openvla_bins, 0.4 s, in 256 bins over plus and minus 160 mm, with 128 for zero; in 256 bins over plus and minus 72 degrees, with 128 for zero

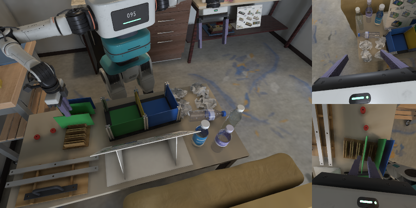R -439 37 860, -1 62 79, -15 -78 61, 27. L 292 -314 895, 12 89 45, -96 21 -17, 128. Base. Camera 1616, 1 -62 -79

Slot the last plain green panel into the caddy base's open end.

128 135 136 128 128 128 54 128 128 128 128 128 128 255 128 128 128
